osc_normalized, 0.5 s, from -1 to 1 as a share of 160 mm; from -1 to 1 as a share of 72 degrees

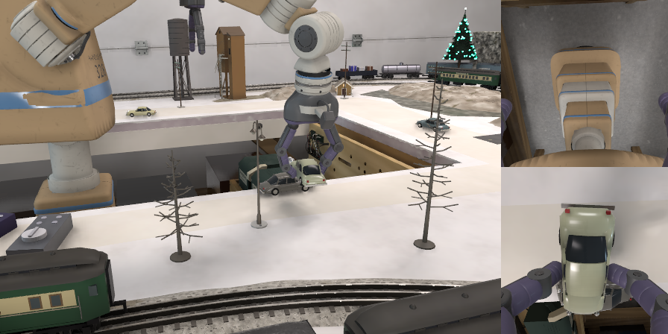R 453 -484 70, 3 17 -98, -99 13 0, 34, tips 0 -25 146, 0 26 146. L 347 -4 269, 0 0 -100, 0 -100 0, 126, tips 0 75 146, 0 -74 147. Camera 150 -1171 315, 26 92 -30, 96 -28 -2

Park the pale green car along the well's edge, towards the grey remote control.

[-0.190, 0.231, 0.020, -0.001, -0.002, 0.416, 0.69, 0.000, 0.000, 0.000, 0.000, 0.000, 0.000, 0.000, 0.000, 0.000, 0.000, 0.000, 0.000, -1.00, 0.000, 0.000, 0.000, 0.000, 0.000, 0.000]
